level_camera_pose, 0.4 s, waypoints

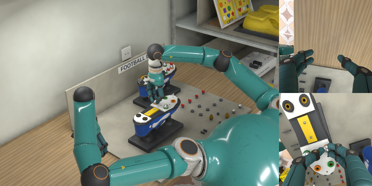R 27 904 1489, -2 100 4, -52 -4 85, 7, tips 0 -11 145, 12 13 146, -12 12 146. L -220 900 1138, 1 100 1, -82 0 58, 62, tips 0 40 145, 12 -39 146, -12 -39 147. Base. Camera 1076, -3 50 86, 100 5 0
R507726622498600504448496585007t500500500i500500500m500500500 L445725534501600501418500558062t500500500i500500500m500500500 B500500500

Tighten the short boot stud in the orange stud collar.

R507726622499600504473496596000t500516493i500483493m500483493 L445725534501600501418500558063
